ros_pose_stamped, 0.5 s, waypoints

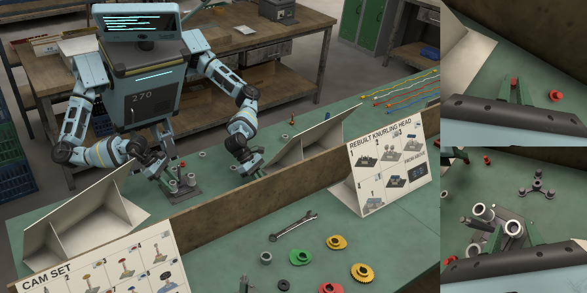R 545 -116 66, 51 43 -75, 64 -77 0, 46. L 701 218 31, 66 25 -71, 35 -94 -1, 13. Base. Camera 1640 -552 1130, -69 41 -60, 51 86 0
right_pose: {position: {x: 0.5446, y: -0.1159, z: 0.0663}, orientation: {x: -0.878, y: -0.319, z: -0.335, w: 0.121}}
right_gripper: {position: 0.0456}
left_pose: {position: {x: 0.7008, y: 0.2176, z: 0.0311}, orientation: {x: -0.910, y: -0.165, z: -0.374, w: 0.071}}
left_gripper: {position: 0.0127}
base: {forward: 0.0000, left: 0.0000, turn_left: 0.000}

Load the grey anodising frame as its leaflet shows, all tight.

right_pose: {position: {x: 0.5386, y: -0.1207, z: 0.0987}, orientation: {x: -0.881, y: -0.316, z: -0.333, w: 0.117}}
left_pose: {position: {x: 0.6856, y: 0.2082, z: 0.0633}, orientation: {x: -0.915, y: -0.136, z: -0.376, w: 0.060}}
left_gripper: {position: 0.0003}
base: {forward: -0.0002, left: 0.0000, turn_left: 0.000}
